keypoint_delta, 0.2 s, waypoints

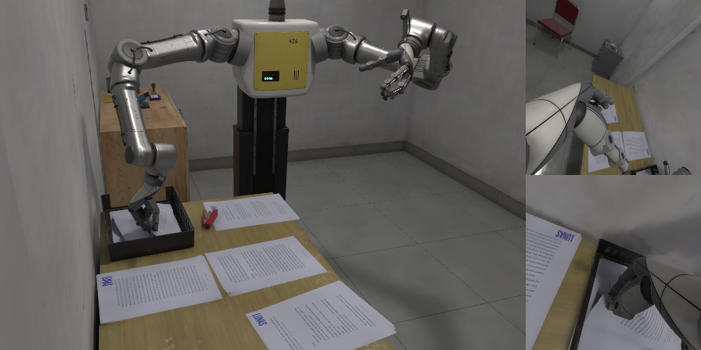R -323 703 1228, 31 95 0, -95 31 -2, 0, tips 18 44 133, 19 59 135, 7 49 68, -11 46 60. L 307 235 1254, -89 41 -19, -34 -33 88, 104, tips 9 10 133, 25 -112 135, 7 -113 135, -11 -113 131. Camera 766, 1 39 92, 100 -2 0

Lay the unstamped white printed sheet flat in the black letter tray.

R505511495481508499481504499t501512495i501486494m500500500r500500500 L500500500500500500500500500
